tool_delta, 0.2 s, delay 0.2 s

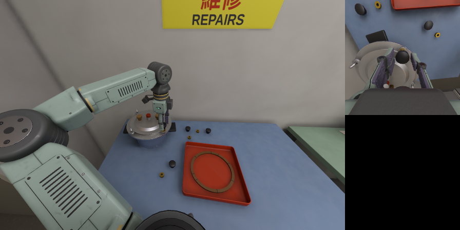R -47 379 421, 0 100 0, -21 0 -98, 41. Base. Camera 560, 0 61 79, 100 0 0

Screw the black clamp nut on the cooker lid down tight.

R500500500500500498482 B500500500
